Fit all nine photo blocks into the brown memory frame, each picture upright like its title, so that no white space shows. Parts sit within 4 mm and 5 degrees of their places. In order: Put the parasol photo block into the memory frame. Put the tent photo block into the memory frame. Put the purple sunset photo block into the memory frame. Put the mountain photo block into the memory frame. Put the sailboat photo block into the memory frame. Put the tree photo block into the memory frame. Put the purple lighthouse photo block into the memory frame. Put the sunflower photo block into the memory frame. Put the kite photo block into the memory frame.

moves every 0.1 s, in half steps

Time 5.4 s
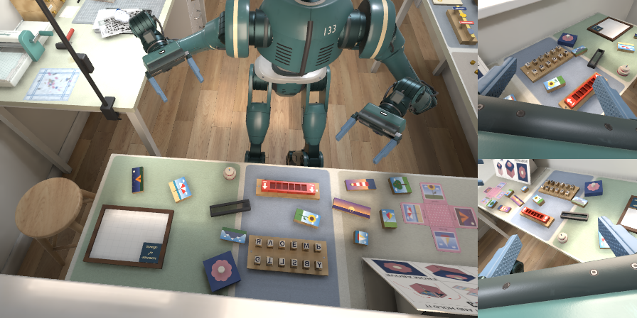C559 R459650396552547429418503442110e430685480 L575665353431534436441523577110e658695422

hold
B504500503
B515501510
B530502520
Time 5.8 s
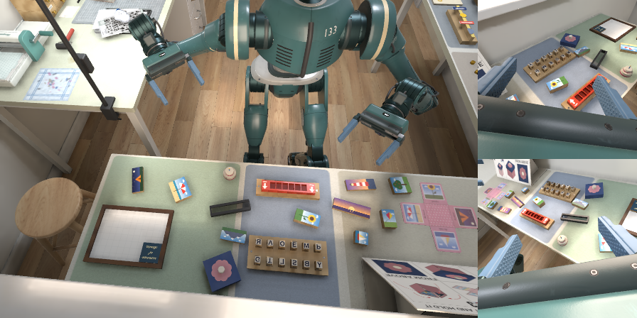C559 R461649388554547430420503440110e430685470 L578664348433534434438523575110e659695419

B544503528
B553503535
B558504538
B560505540
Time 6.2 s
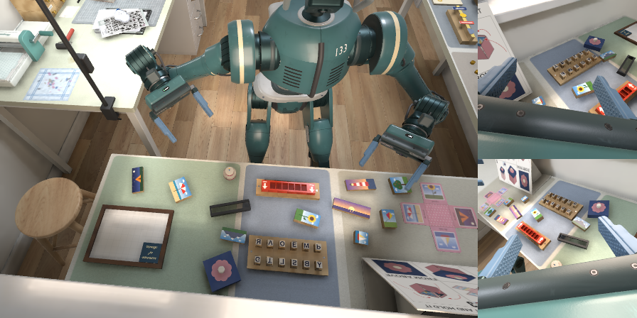C559 R469650358561547436426503433110e430685443 L590665330439534428431523569110e663695410

B557505538
B549503533
B537502525
B524501516
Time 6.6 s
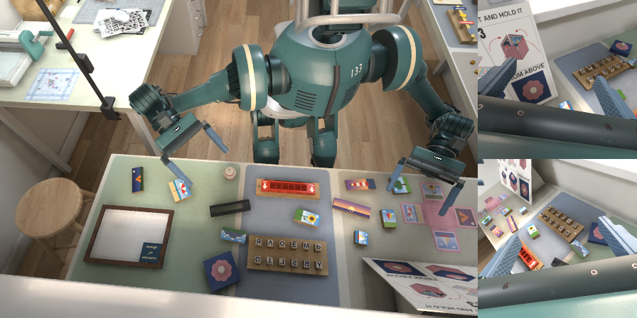C559 R480650331566547442433504426110e434685409 L603665314446534423425523563110e669695400

hold
hold
hold
hold
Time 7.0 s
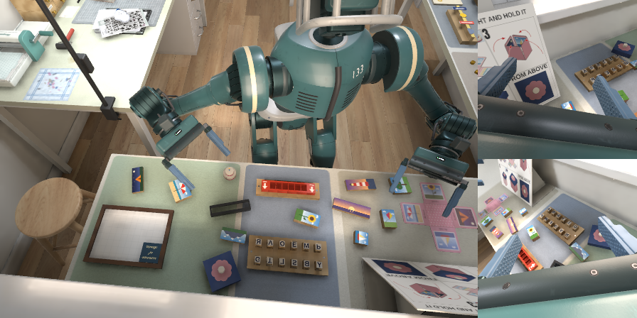C559 R481650330566547442433503426110e435685406 L603665314446534423425523562110e670695399

hold
hold
hold
R491518506502504502500
R477538513505508505500
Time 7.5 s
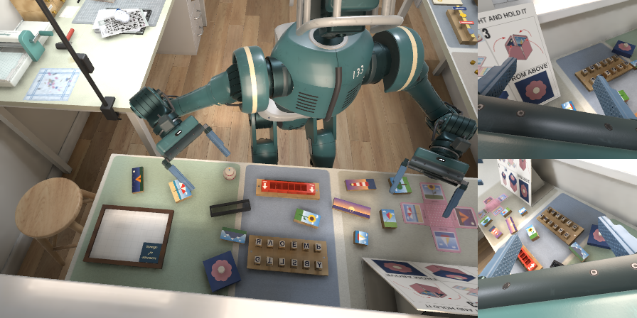C559 R480651331566548441432503427110e435686407 L603665313446534423425523562110e670695399

R462560523508512510500
R453578529510514512460
R446588533512516513500
R445592535514518513500
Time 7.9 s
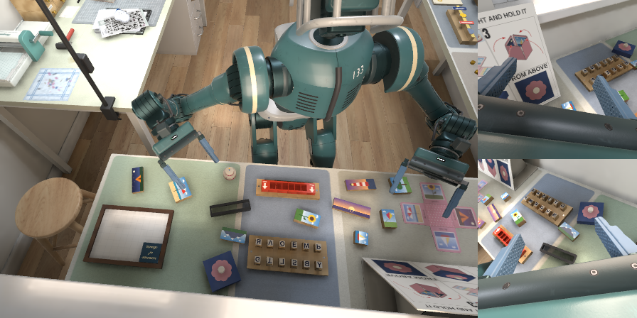C559 R471666336555556439425502434097e444694417 L603665313446534423425523562110e670695399

R445590535514518513500
R445590535514518511500
R444592533514518511500
R446592533514516511500
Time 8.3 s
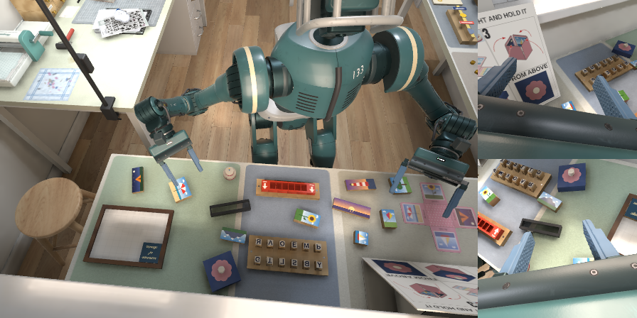C559 R459686343542566438416501445070e457700430 L603665313446534423425523562110e670695399

R446592533514516511500
R450592532512516509500
R457586528511514506500
R467574522509512506500
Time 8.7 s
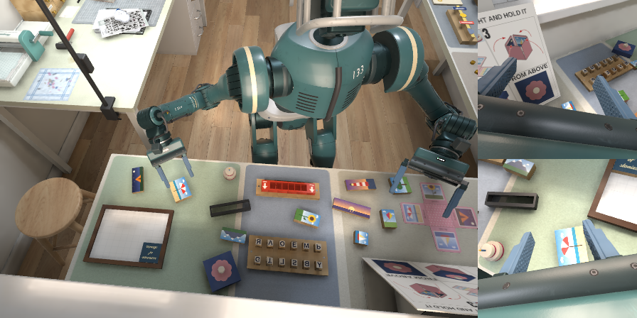C559 R448705350531574440411501455070e467702438 L603665313446534423425523562110e670695399

R479552512507508506500
R491532506
R495516503
hold
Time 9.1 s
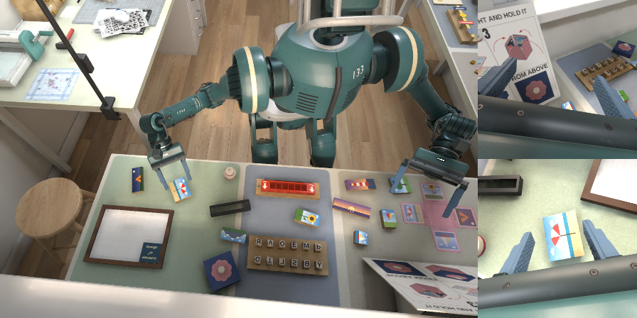C559 R445714352527576441409500458070e471703440 L603665313446534423425523562110e670695399

hold
hold
R500514492
R501530486
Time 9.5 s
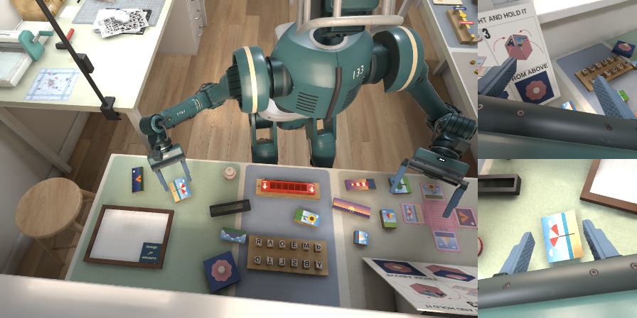C559 R445716351527576441409500458070e471703440 L603665313446534423425523562110e670695399

R500536490
R501532496
R500522500
R500512500
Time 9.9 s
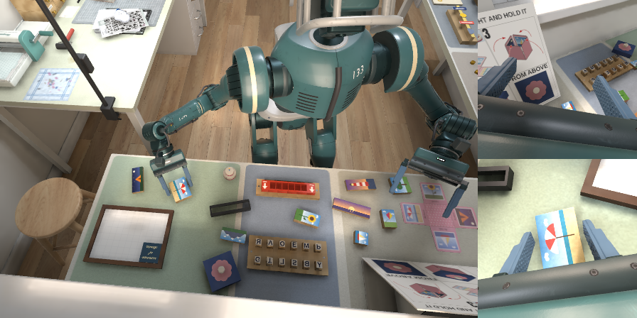C559 R445722350527576441409500458070e473704439 L603665313446534423425523562110e670695399

R500506500
hold
hold
R500500500500500500482
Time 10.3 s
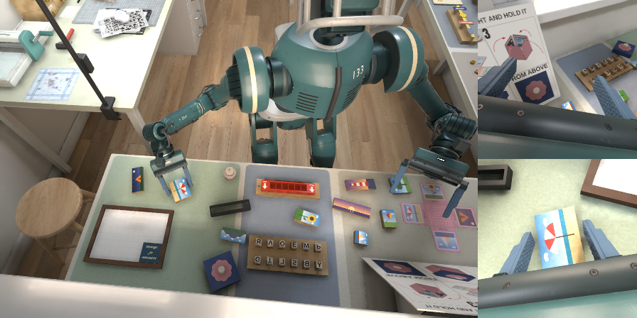C559 R445722350527576441409500459070e474704439 L603665313446534423425523562110e670695399

hold
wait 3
R500500500500500500493
hold
hold
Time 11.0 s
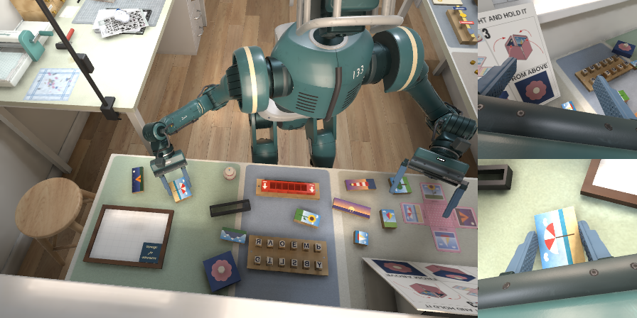C559 R445722350527576441409500459058e474704439 L603665313446534423425523562110e670695399

R498478500500502500500
R495456497500504500500
R485440493500514500500
R474434486500526500500
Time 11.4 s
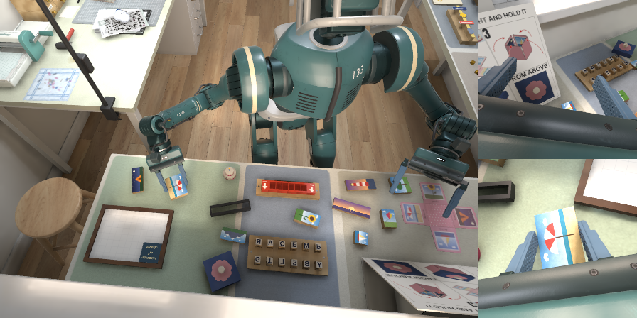C559 R443712349522576439406500466058e470703439 L603665313446534423425523562110e670695399

R467448483500534500500
R463470480500538500500
R462488478500538500500
R462496478500538500500
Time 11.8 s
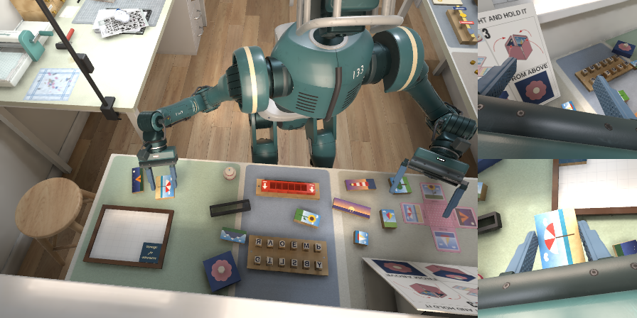C559 R435706344505576435400501492058e466703436 L603665313446534423425523562110e670695399

R462500478500538502500e501516476
R462500478500538502500
R462500478500538500500
R462500478500538500500
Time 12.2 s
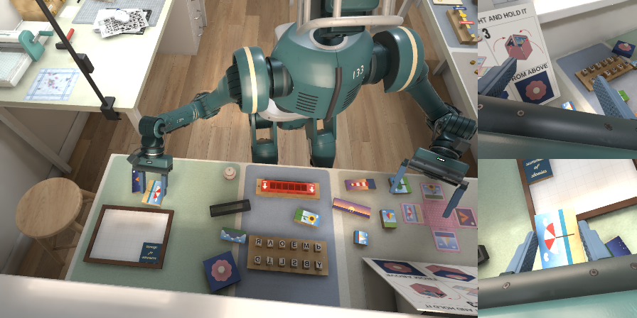C559 R426706340487576436402501521058e466706430 L603665313446534423425523562110e670695399

R462500476502538502500
R462500476502538502500
R462500478500538500500
R461500479500538500500
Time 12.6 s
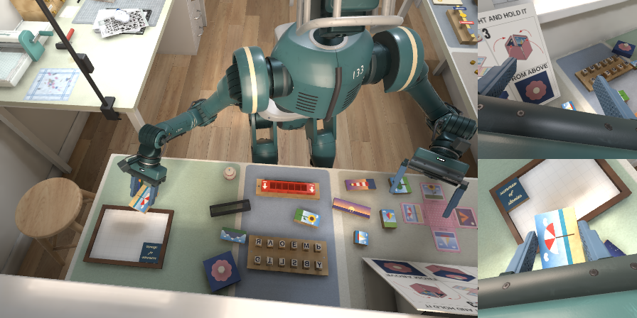C559 R418706335469576443412500548058e463708423 L603665313446534423425523562110e670695399

R463500480500538500500
R463500480500538502500
R463500480500538502500
R463500482502538500500e467484472
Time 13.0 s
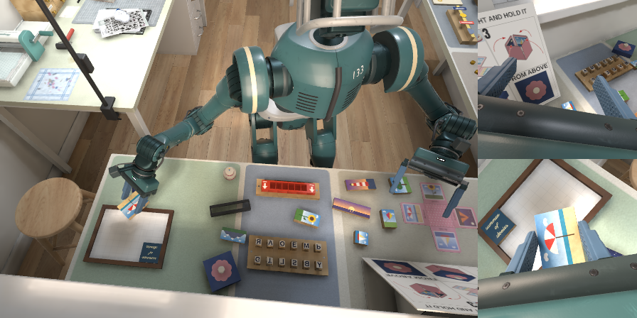C559 R410706330454576454429500571058e460709414 L603665313446534423425523562110e670695399

R465500484502538500500e450466487
R464498486500538500500e445460490
R466498489500538500500e448460487
R467500491500538500500e448456483
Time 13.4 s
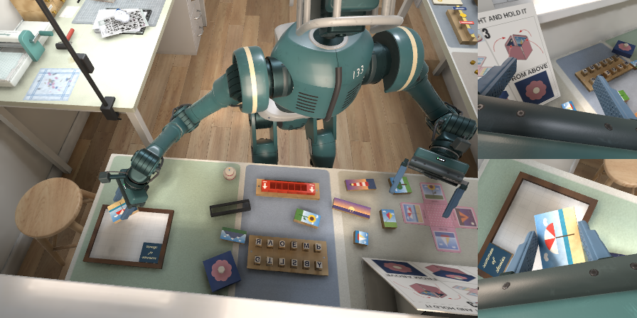C559 R402706327443576469452500588058e448701411 L603665313446534423425523562110e670695399

R467500491500538502500e451452481
R469498493500538502500e452450477
R470498496500538500500e456448476
R472500498500538500500e458446475
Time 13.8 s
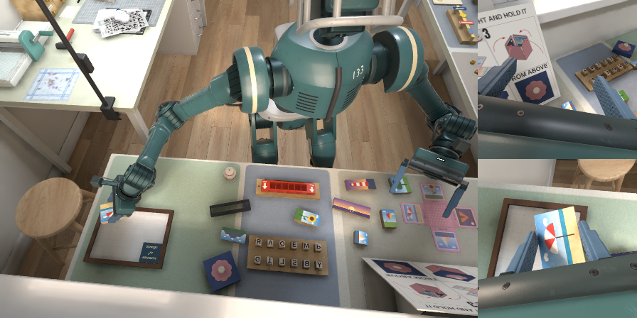C559 R395706326437576486479500598058e438690406 L603665313446534423425523562110e670695399

R473504500500538500500e462446476
R474514505500536500500e468450477
R478526508500532500500e478458481
R482536506500528500500e485470483
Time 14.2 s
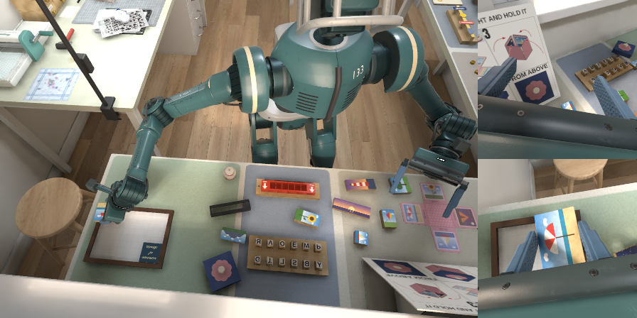C559 R390711327435576503504500600058e431679401 L603665313446534423425523562110e670695399

R489536504498518500500e490480490
R496528501e495490497
R500516502500502500500e498494502
hold
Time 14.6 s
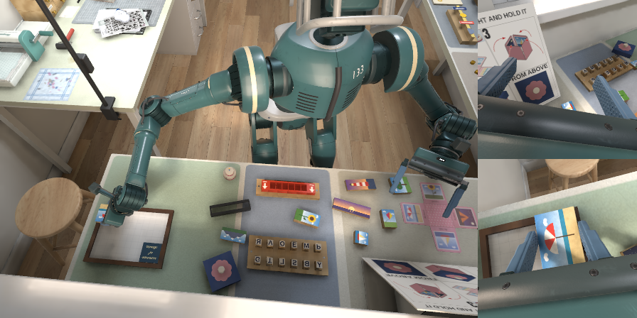C559 R389716328436576507511500599058e430676399 L603665313446534423425523562110e670695399

hold
hold
R503502495500498500500
R506506491e495488497
R506508493e493482496
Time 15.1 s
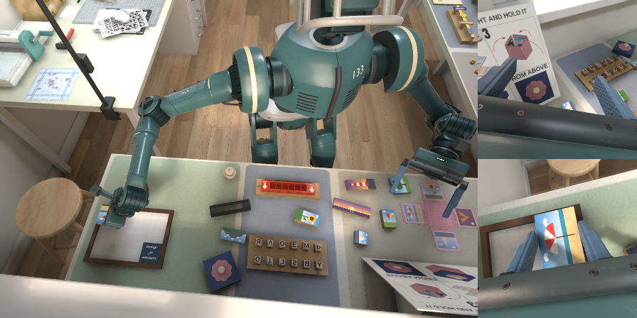C559 R390717326436576506510500600058e429675399 L603665313446534423425523562110e670695399

R503510497e494486499
R500514498498500500500e494486501
R498514500e494486501
R497510503e495488503
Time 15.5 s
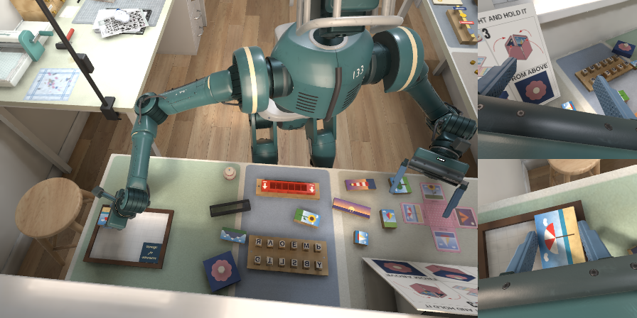C559 R390720326436577506510501600058e428672398 L603665313446534423425523562110e670695399

R497508503e495486503
Re498492502
R500504502
hold
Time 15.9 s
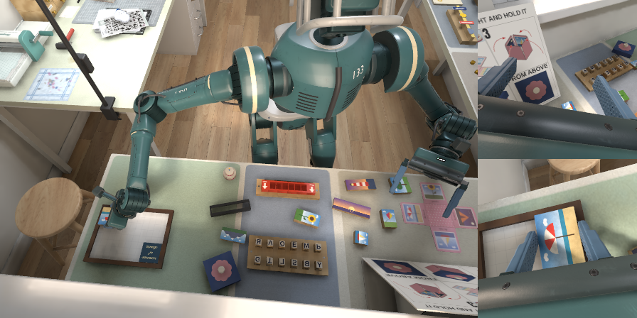C559 R390721327436577505510501600058e427670399 L603665313446534423425523562110e670695399

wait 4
R500500502
hold
hold
R500502502502500500510
R500502502502500500508
hold
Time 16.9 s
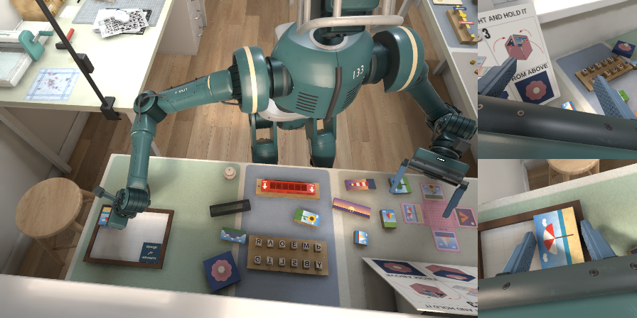C559 R390721327436576506510500600066e427670399 L603665313446534423425523562110e670695399

hold
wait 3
R498480500
R498458500
R500438500
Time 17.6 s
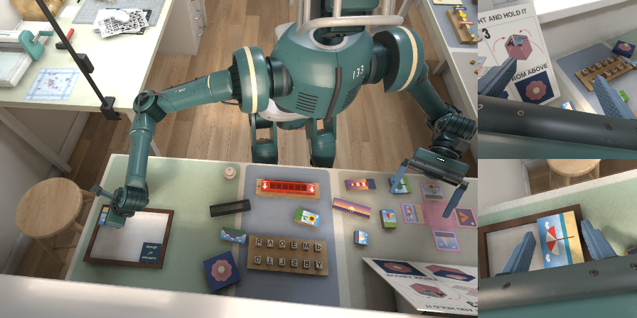C559 R389717327436576506510501600066e427670399 L603665313446534423425523562110e670695399

R500430502e491474504
R500444500e491472502
R500466500
R500484500
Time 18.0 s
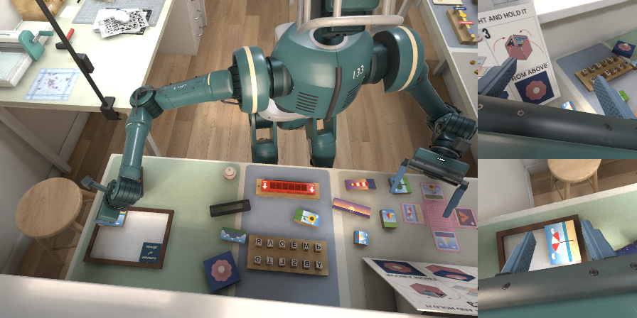C559 R390705327436576506509501600066e426666400 L603665313446534423425523562110e670695399

hold
hold
hold
B496500498
B486500491
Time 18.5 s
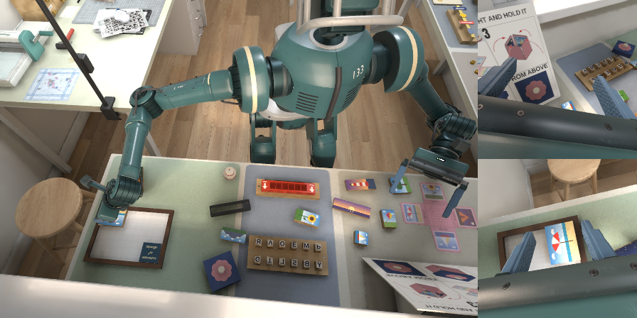C559 R389705328436576506510500600066e426666400 L603665314446534423425523562110e670695400

B471499481
R497500503498500500500 B457499472
B447499466
B443500462
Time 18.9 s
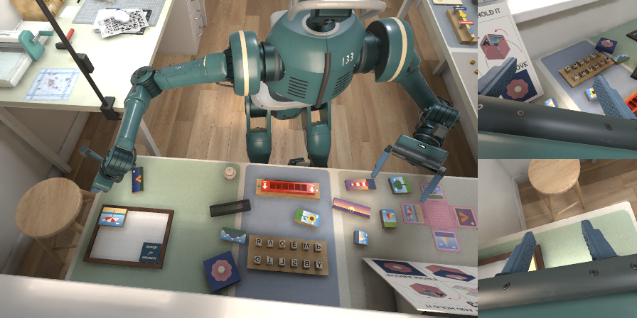C559 R380705357436577511517501599066e422666427 L592665327441534427430523568110e665695407

B442500461
B445500464
B451500469
B463500476
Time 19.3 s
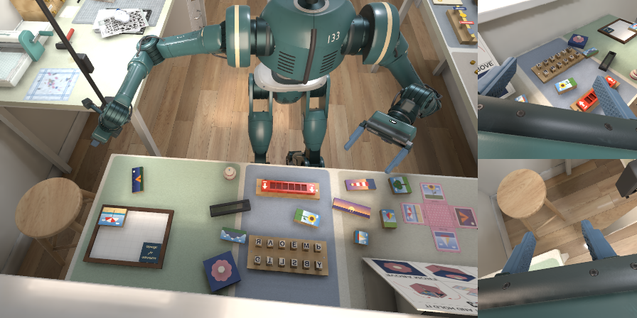C559 R371705400438577517528501596066e420666465 L578664347433534434438523575110e660695419

B477500484
R501500496
hold
hold
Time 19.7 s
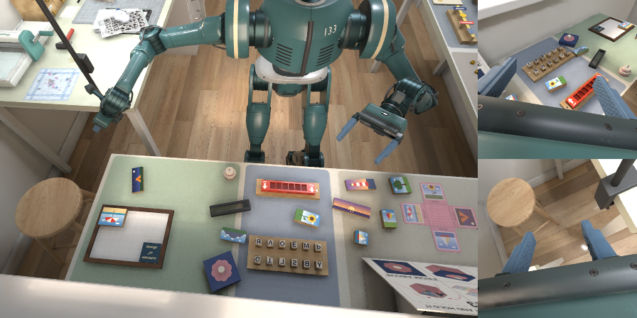C559 R369704411438577519530501595066e420666474 L575665352431534436440523577110e659695422

hold
hold
hold
R503500497
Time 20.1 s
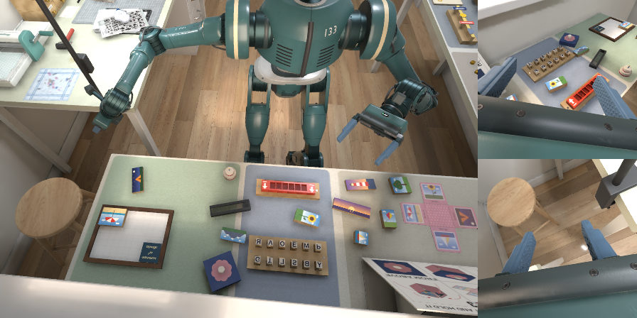C559 R369704410438576519530501595066e420666474 L575665352431534436440523577110e659695422

R512502484500496500500
R524502464500490500500
R541504441500482502500
R554504421500476502540
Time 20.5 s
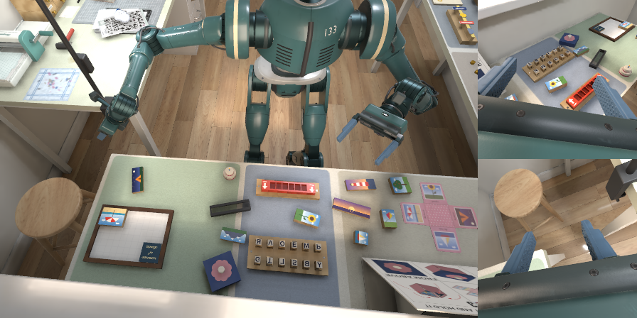C559 R376705401436576513521501598066e419663470 L575665352431534436440523577110e658695422

R560506411500474502540
R563504407500474502540
R562504411500474500535
R562504411500474500500e503382398
